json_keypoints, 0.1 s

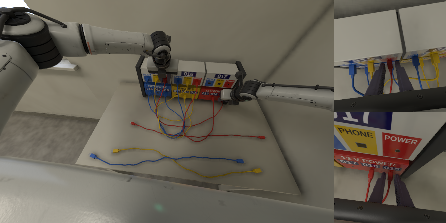R 645 -255 66, 56 1 -83, 3 -100 0, 23. L 636 93 175, 44 1 -90, 3 -100 0, 27. Base. Camera 143 11 574, 58 8 -81, 14 -99 0
{"right": {"points": [577.0, -256.7, 164.8, 644.0, -233.3, 65.6, 645.1, -276.6, 65.6]}, "left": {"points": [583.1, 91.6, 282.6, 636.8, 69.2, 175.0, 635.5, 116.1, 174.8]}, "base": [0.0, 0.0, 0.000]}

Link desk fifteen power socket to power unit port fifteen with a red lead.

{"right": {"points": [575.7, -256.7, 165.7, 642.7, -229.9, 66.5, 643.9, -280.2, 66.5]}, "left": {"points": [582.2, 91.7, 282.0, 636.0, 69.3, 174.5, 634.7, 116.1, 174.3]}, "base": [0.1, 0.0, 0.000]}
